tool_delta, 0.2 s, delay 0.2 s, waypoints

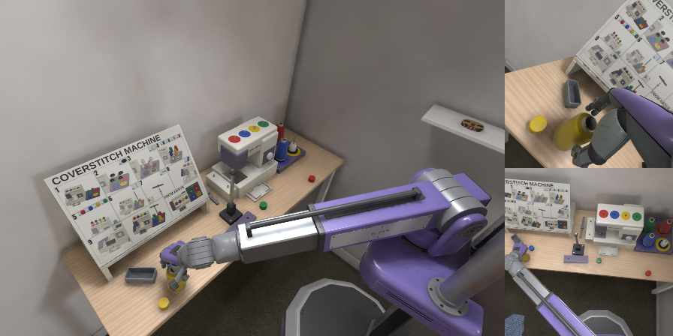R -177 819 411, 0 100 0, -82 0 57, 65, tips 15 8 122, 24 88 123, 7 88 123, -8 32 78, -18 32 71. Base. Camera 921, 6 66 75, 100 -8 0

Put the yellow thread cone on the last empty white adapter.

R500499505500500501475t500512500i499487500m500484500r500499499l501500500 B500499500
